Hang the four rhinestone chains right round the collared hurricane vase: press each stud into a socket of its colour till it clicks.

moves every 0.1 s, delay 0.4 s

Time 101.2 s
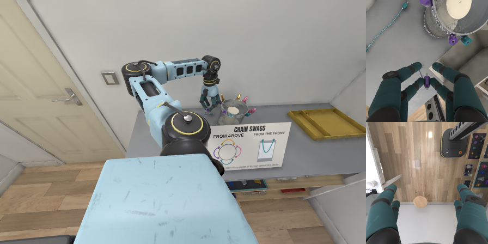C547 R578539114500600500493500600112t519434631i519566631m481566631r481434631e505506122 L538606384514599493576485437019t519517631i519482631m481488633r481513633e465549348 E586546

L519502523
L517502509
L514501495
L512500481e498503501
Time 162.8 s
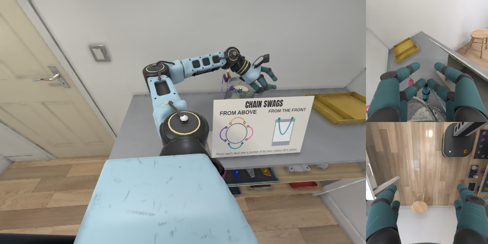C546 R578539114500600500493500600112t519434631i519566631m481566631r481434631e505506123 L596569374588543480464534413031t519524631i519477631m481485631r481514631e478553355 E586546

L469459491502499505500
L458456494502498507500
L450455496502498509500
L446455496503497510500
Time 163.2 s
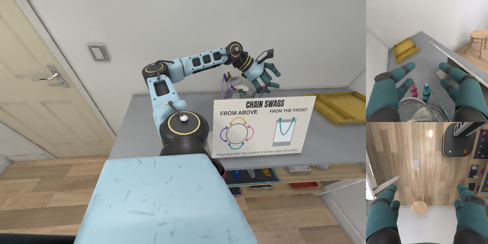C547 R577539114500600500493500600112t519434631i519566631m481566631r481434631e505506122 L595563371587544480463533413045t519530631i519470631m481465630r481535630e477552354 E586546

L442458495503497512500
L438462494505496515500
L433468494506495519500e485488490
L431472494507494522500
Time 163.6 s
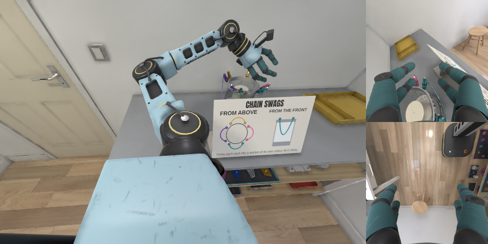C547 R578539114500600500493500600112t519434631i519566631m481566631r481434631e505506122 L582550369584551483463533413045t519530631i519470631m481468631r481531631e471550351 E586546

L433477495507493522500
L439481495506493520500
L452486496505494516500
L466490497503496512500
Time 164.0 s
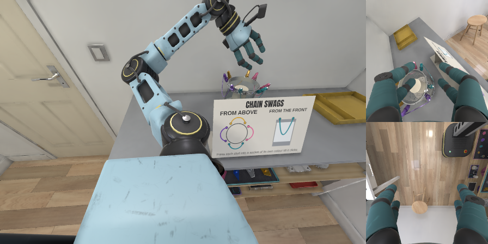C547 R578539114500600500493500600112t519434631i519566631m481566631r481434631e505506122 L562538368575565491462532413045t519531631i519470631m481469631r481531631e465547348 E586546

L480494498502498508500
hold
hold
hold
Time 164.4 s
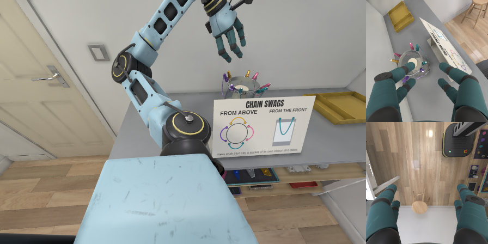C547 R578539114500600500493500600112t519434631i519566631m481566631r481434631e505506122 L544532367561579501463530412045t519531631i519470631m481469631r481531631e461542344 E586546

hold
hold
hold
L500500500
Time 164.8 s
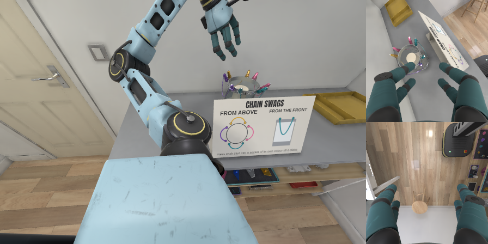C547 R578539114500600500493500600112t519434631i519566631m481566631r481434631e505506122 L540531366557582503462529412045t519531631i519470631m481469631r481531631e460540343 E586546

hold
hold
L500500500
hold
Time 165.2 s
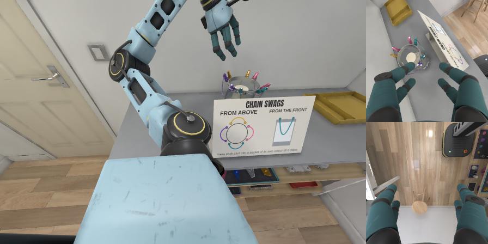C547 R578539114500600500493500600112t519434631i519566631m481566631r481434631e505506122 L540531366557582503462529412045t519531631i519470631m481469631r481531631e460540343 E586546

hold
hold
hold
hold
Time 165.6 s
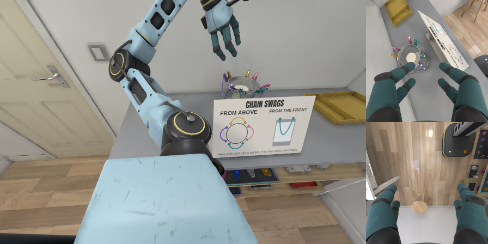C547 R578539114500600500493500600112t519434631i519566631m481566631r481434631e505506122 L540531366557582503462529412045t519531631i519470631m481469631r481531631e460540343 E586546

done
